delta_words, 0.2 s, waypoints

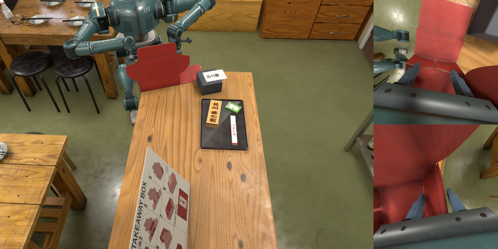R -254 1049 1202, 22 87 -45, -95 8 -32, 53. L -65 1008 1269, 0 100 -1, 27 -1 -96, 75. Base. Camera 1940, 0 77 64, 100 0 0

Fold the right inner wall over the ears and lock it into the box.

R left 5 down 6 near 9 tipnear 1 cw 3 tipleft 5 close 4 L down 13 away 2 tipaway 0 open 1 B500500500
